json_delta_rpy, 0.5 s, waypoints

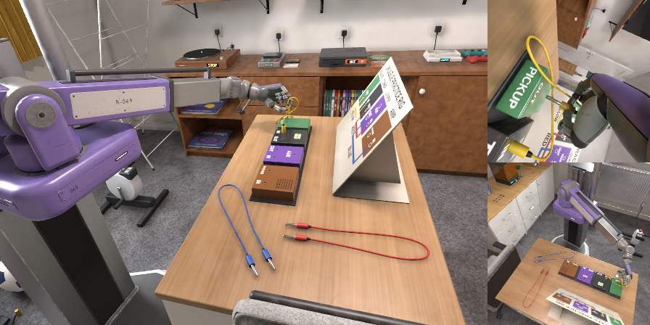R 437 654 98, 87 -36 -33, 38 92 0, 0, tips 19 37 104, 20 60 105, 7 32 69, -8 28 63, -17 31 55. Base. Camera 767 -348 550, -40 74 -54, 90 43 -9

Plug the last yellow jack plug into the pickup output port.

{"arm": {"position": {"x": -0.1, "y": -1.8, "z": -3.9}, "rotation": {"roll": 0.0, "pitch": 0.1, "yaw": 0.0}, "thumb": {"thumb_x": 0.6, "thumb_y": 9.8, "thumb_z": -7.6}, "index": {"index_x": 1.3, "index_y": -9.3, "index_z": -5.2}, "middle": {"middle_x": 0.0, "middle_y": 0.0, "middle_z": 0.2}, "ring": {"ring_x": -0.2, "ring_y": 0.1, "ring_z": -1.1}, "little": {"little_x": 0.4, "little_y": 0.0, "little_z": 0.3}}}
